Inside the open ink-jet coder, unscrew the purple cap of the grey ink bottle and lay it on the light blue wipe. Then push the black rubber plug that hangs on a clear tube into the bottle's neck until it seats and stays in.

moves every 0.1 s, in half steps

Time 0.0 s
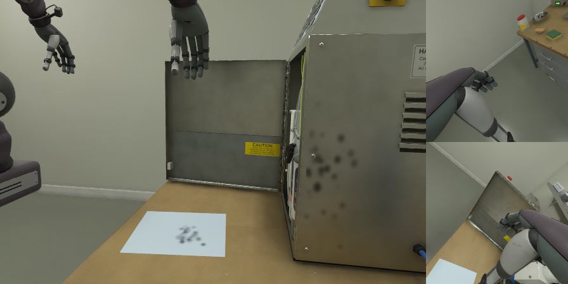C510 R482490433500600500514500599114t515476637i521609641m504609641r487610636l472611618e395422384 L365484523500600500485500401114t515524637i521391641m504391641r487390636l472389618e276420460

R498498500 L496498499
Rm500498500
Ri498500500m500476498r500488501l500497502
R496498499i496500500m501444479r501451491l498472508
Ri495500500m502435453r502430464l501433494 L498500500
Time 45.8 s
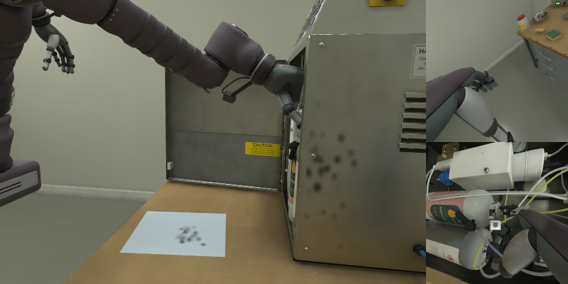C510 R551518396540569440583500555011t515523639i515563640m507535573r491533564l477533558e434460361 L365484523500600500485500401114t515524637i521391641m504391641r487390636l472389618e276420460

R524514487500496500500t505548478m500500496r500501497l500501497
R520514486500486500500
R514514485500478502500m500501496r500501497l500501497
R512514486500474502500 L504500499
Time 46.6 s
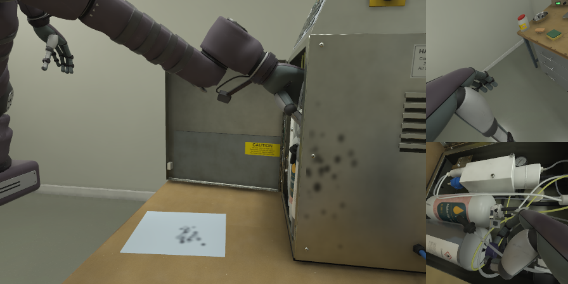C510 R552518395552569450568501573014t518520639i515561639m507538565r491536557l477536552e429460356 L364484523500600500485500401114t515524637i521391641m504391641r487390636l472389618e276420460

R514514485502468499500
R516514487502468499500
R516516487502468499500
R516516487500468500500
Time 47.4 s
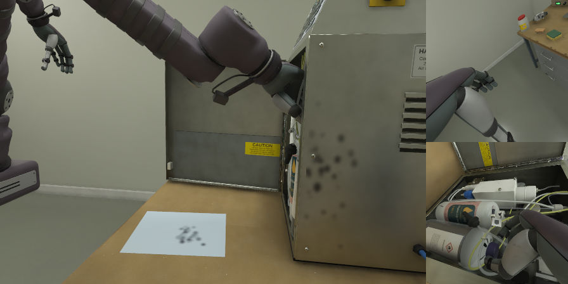C510 R552519395566570472539500592014t517520639i515561638m507538565r491537557l477536552e424444367 L364484523500600500485500401114t515524637i521391641m504391641r487390636l472389618e276420460

R519512488
hold
hold
hold
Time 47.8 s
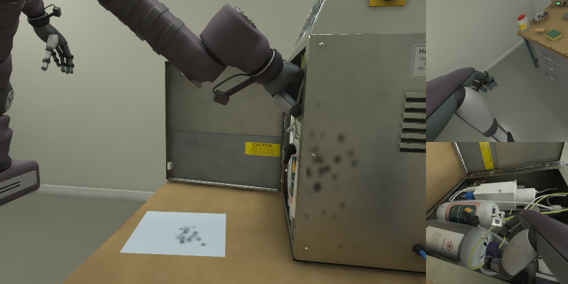C510 R552518395567570474536500593014t517521639i515562639m507538565r491537557l477536552e425439374 L364484523500600500485500401114t515524637i521391641m504391641r487390636l472389618e276420460

hold
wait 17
Rt503549480i507454475
Rt502543483i506458478m500499502r500499501
Rt500523494i503477492m500499506r500498505l500498504
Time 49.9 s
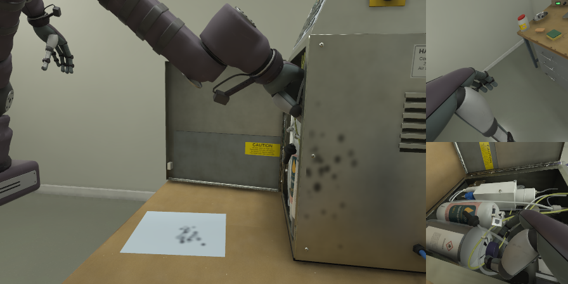C510 R552518395567570474536500593014t517521639i515562639m507538566r491536558l477536552e425439374 L364484523500600500485500401114t515524637i521391641m504391641r487390636l472389618e276420460

Rt498500500i500501501m500498512r500496509l500498505
Rt497494501i499509502m500498511r500498507l501496508
Rt497495501i499511503m500500507r500499507l500498507
Ri500509501m500500503r500499505
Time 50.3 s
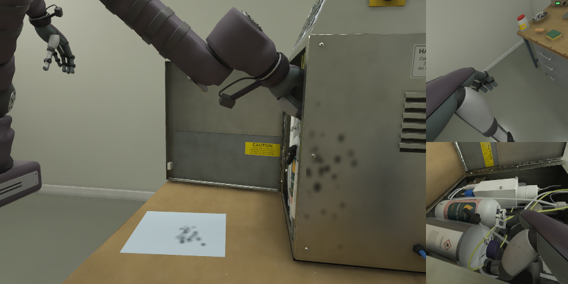C510 R555520395567570475536500593023t515515640i514570641m507536579r491533568l478531562e426441374 L365484523500600500485500401114t515524637i521391641m504391641r487390636l472389618e276420460

Rt499497500i501505501r500499503l500500502
Rt499497500i501503500 L496500501
R488498497i501501500
R475490502498498500500i501499500
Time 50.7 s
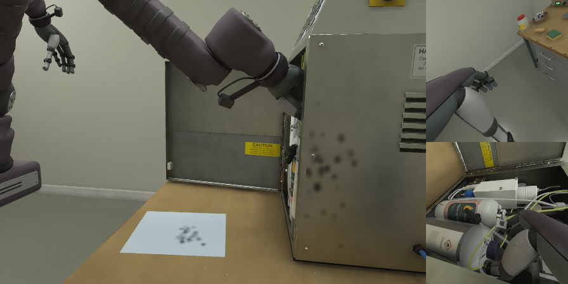C510 R553520395567570475535500594026t515514640i515574641m507535580r491532570l478531563e426441373 L365484523500600500485500401114t515524637i521391641m504391641r487390636l472389618e276420460

R473494510498502500500e476514455
R482494508500508500500i500498500e478564400
R489494501500514500500e485592381
R495490497500516500500e493590403
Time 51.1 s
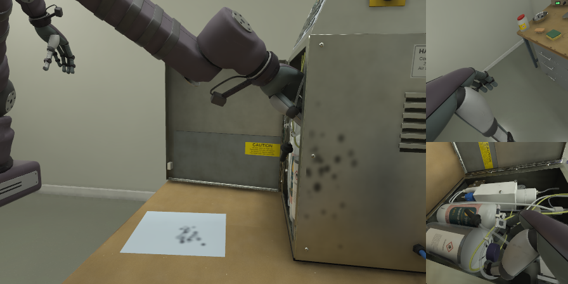C510 R551519396566570473539500592025t514513640i515571641m507535580r491532570l478531563e422447361 L365484523500600500485500401114t515524637i521391641m504391641r487390636l472389618e276420460

R497490497499518498500i500500499e501568438
R498492501499520498500t501497499e506554460
R499494504499528498500
R500496506500536498500t501496500 L496500499
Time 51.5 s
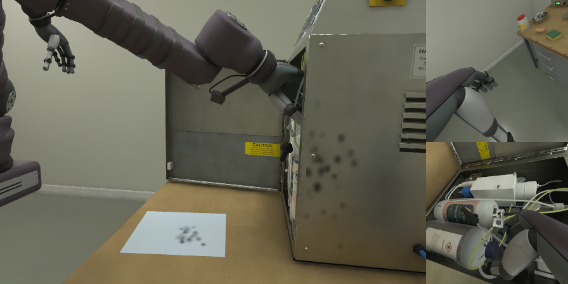C510 R551518395562569464550500587021t515516639i515569640m507535580r491532570l478531563e423458352 L365484523500600500485500401114t515524637i521391641m504391641r487390636l472389618e276420460

R500496508500544498500t501495500
R499496510500546500500t501494501
R499496510500548500500i499501501
R502496509500548500500t500500501i499497501
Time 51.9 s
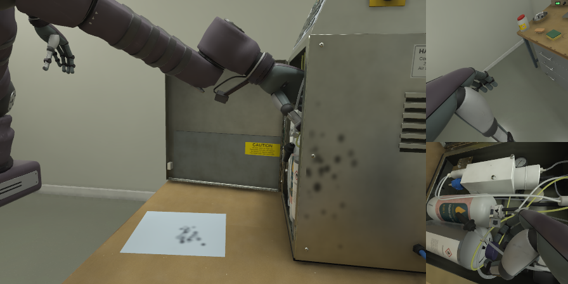C510 R550518396549569447573500568022t515515640i515569641m507535580r491532570l478531563e428463353 L365484523500600500485500401114t515524637i521391641m504391641r487390636l472389618e276420460

R502496509500548500500t500504500i500494500
R502496507500546500500t499505500i500494500
R502498507500536500500t500502499i500498499
Rt501509498i501491497m500500499r500500498l500500498
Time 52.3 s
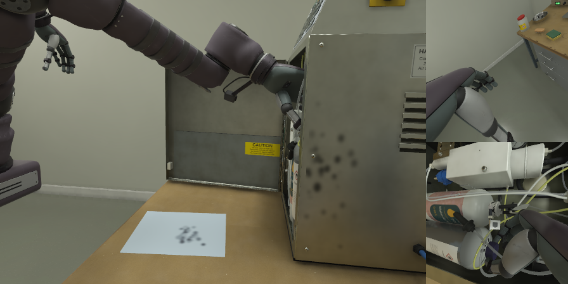C510 R550518396536570438587500550017t515518640i515564641m507535580r491532570l478531563e435462360 L365484523500600500485500401114t515524637i521391641m504391641r487390636l472389618e276420460

Rt502517496i502484494m500500496r500500496l500500497
R498498501500500500500t502521495i502480493l500500497
R498498500500486502500m500500496r500501496l500501497
R496498499500470502500m500500496r500501496l500501497
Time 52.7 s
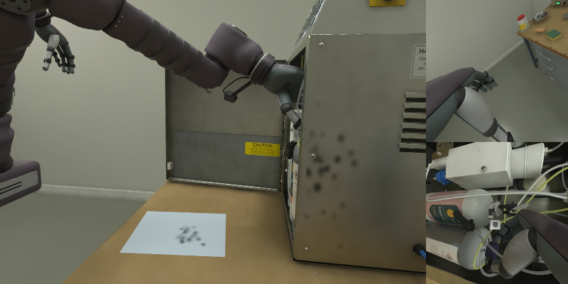C510 R550518396537570439586499551014t515520639i515563640m507535575r491533565l478532559e435462360 L365484523500600500485500401114t515524637i521391641m504391641r487390636l472389618e276420460

R494498499498460501500m500500496l500501497
R492498498498454500500m500500496r500501497l500501497
R493496496500452500500m500500496r500501497l500501497
R493498496500452500500
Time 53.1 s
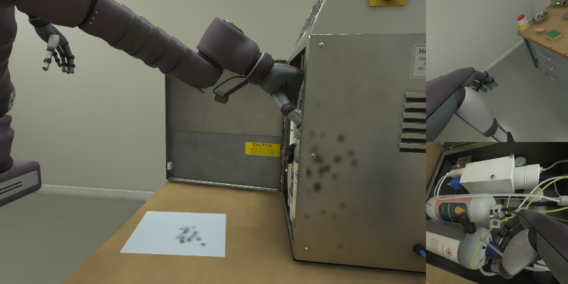C510 R550518395553569451569500573014t516520639i514563640m507535569r491534561l478533555e428463353 L365484523500600500485500401114t515524637i521391641m504391641r487390636l472389618e276420460

R493498494500452502500t501520496m500501497r500501497l500501497
R495498495500454502500
R495498495500462500500
R497498497500472500500i503480493m500501498r500502499l499501499
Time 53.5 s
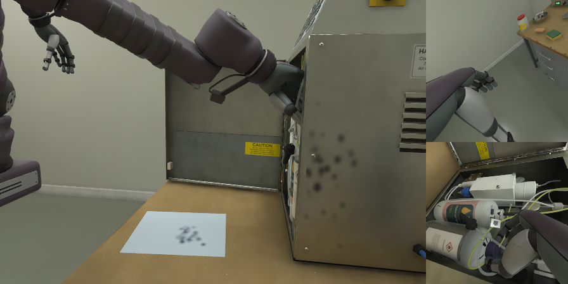C510 R550518395563570466548500588015t516520639i514563640m507536567r491535558l478534552e423458352 L365484523500600500485500401114t515524637i521391641m504391641r487390636l472389618e276420460

R497500497500478500500
R497498495500480500500e495454536
R497498495498482500500t501521495e498460534
R499498498499486498500t501516497i502486495m500499503r500499502l500499502e500482516
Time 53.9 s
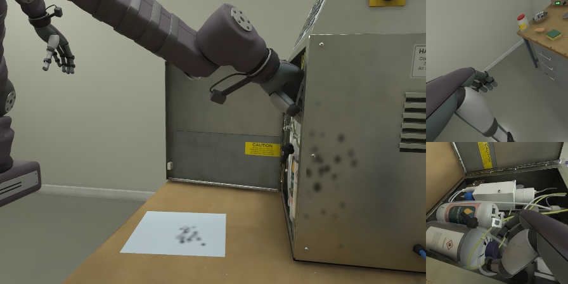C510 R551518395566570473537500593015t516520640i515563640m507537565r491537558l477535552e421451357 L365484523500600500485500401114t515524637i521391641m504391641r487390636l472389618e276420460

Rt500504499i501497498m500498508r500498506l501497506
R496498499498494500500t499495500i500506500m500499510r500496511l501498508
Rt499494500i500507500m500501509l500499507
Rt499494500i500507501m500500507r500498506l500499507
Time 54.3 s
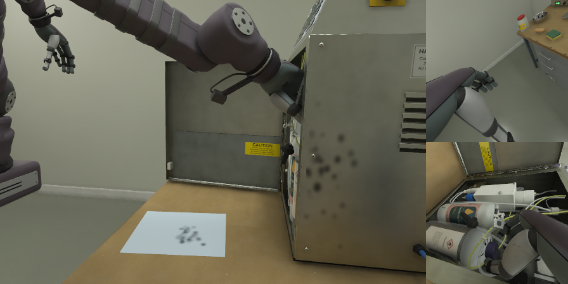C510 R550518395567570475534500594021t515517640i515569640m507536577r491532568l477533560e421452356 L365484523500600500485500401114t515524637i521391641m504391641r487390636l472389618e276420460

R499498498500500498500t499495500i500505501l500499504
R503494495499508498500t499495500i501503500r500500501e502476523
R500496500499512498500l500499500e503462538
R497500505500512500500t499495500
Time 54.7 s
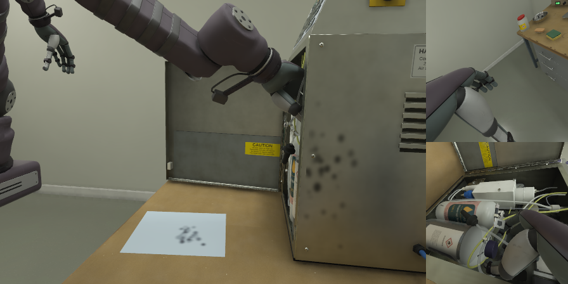C510 R551518395566569472539500592023t515515639i516571640m507535580r491532570l477532563e421449359 L365484523500600500485500401114t515524637i521391641m504391641r487390636l472389618e276420460

R492502508500512500500i500501500l500500499
R495500505500514500500t500495500
R498496501500516500500t500495500
R499496504500524500500i499500500
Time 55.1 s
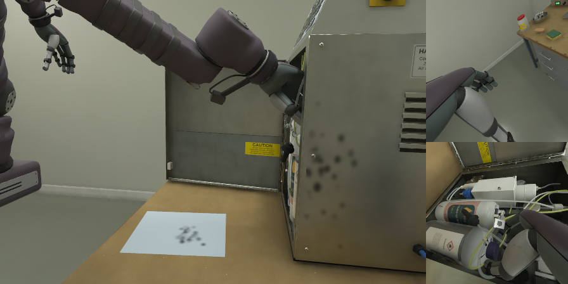C510 R551519395564570467545500589024t514515639i516571640m507535580r491532570l477532563e422453355 L365484523500600500485500401114t515524637i521391641m504391641r487390636l472389618e276420460

R499496506500534498500
R500496508500542498500
R500494508500546498500
R500494508500548500500t501495500
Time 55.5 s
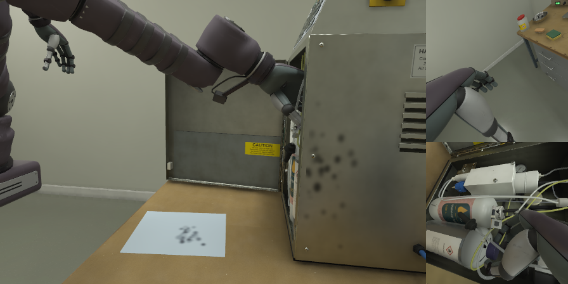C510 R551519396554570452566500575023t514514639i515570640m507535580r491532570l477532563e426461353 L365484523500600500485500401114t515524637i521391641m504391641r487390636l472389618e276420460

R502494509500548500500t501496501i500500501
R502494509500548500500t500508500i500496500
R502496509500548500500t500509500i500495500
R502496507498540500500t500505500i500494500
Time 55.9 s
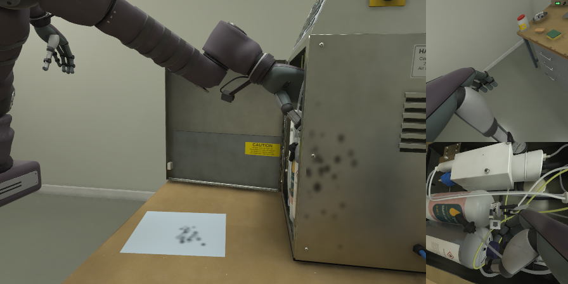C510 R550518396540570441583500556016t515520640i515567641m507535580r491532570l477532562e433461359 L365484523500600500485500401114t515524637i521391641m504391641r487390636l472389618e276420460

R501496504498526500500t501500500i500498500
Rt501509498i501490497m500500498r500500498l500500499
R498498500500502500500t501518496i502483494m500500496r500500496l500500497
R498498500500488502500t501521495i502479492m500500496
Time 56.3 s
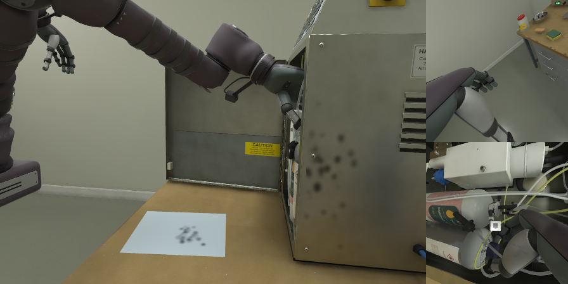C510 R550518396535569437588499548013t515522640i515564641m507535577r491532567l477532560e436461362 L365484523500600500485500401114t515524637i521391641m504391641r487390636l472389618e276420460

R497498497500474502500m500500496r500501496l500501497
R495496497498462501500m500500496r500501496l500501497
R493496494498456501500t501520495m500500496l500501497
R493496496500454500500m500500496r500501497l500501497
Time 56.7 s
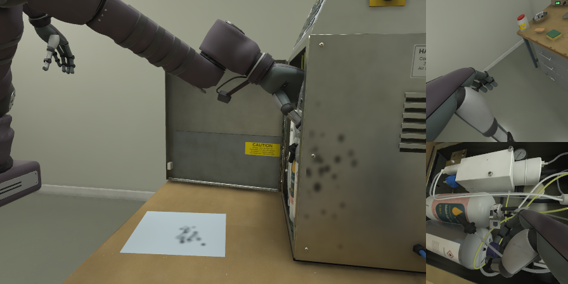C510 R550518396546569444578500563013t515522640i514564640m507535572r491533563l477533557e431461357 L365484523500600500485500401114t515524637i521391641m504391641r487390636l472389618e276420460

R493496494500452500500m500500496r500501497l500501497
R493496494500452500500
R495498495500452500500i503479493m500501497r500501497l500501497
R495498495500460500500
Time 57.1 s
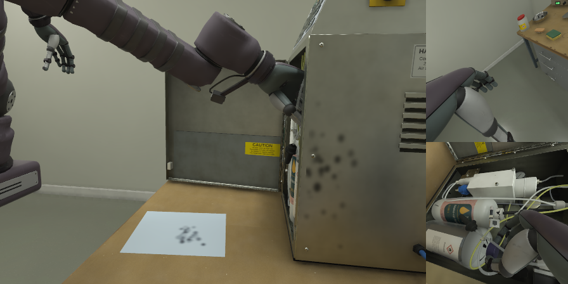C510 R550518395561569462553500585013t516522640i514564641m507536567r491535559l477534553e424460352 L365484523500600500485500401114t515524637i521391641m504391641r487390636l472389618e276420460

R497498495500468500500
R497498497500476500500t501521495i503479492m500501499r500502499l500501499
R498502501500480500500
R496504501498480500500
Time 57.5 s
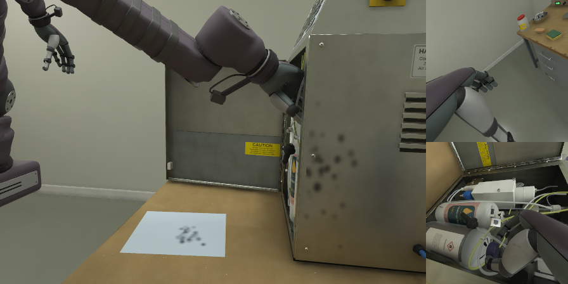C510 R551518395565570471542499591014t516521640i515563641m507537566r491537557l477535552e421451357 L365484523500600500485500401114t515524637i521391641m504391641r487390636l472389618e276420460

R497498497
R497496495498492500500
hold
hold
